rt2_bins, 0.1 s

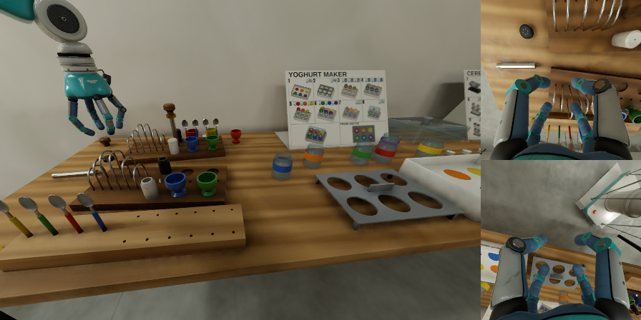R 388 -299 192, 1 1 -100, -2 100 1, 59, tips 0 -36 123, 36 0 123, 0 36 123, -36 0 123. L 393 524 143, -1 0 -100, 98 -20 -1, 47, tips 0 30 123, 30 0 123, 0 -30 123, -30 0 123. Base. Head 24 30. Camera 159 37 285, 79 35 -50, 41 -91 0

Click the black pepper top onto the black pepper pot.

0 128 128 128 128 128 128 135 128 128 128 128 128 128 128 128 128 128 128 128 133 144 125 128 129 132 159 128 128 128 128 128 128 128 128 128 128 128 128 128 128 128 128 128
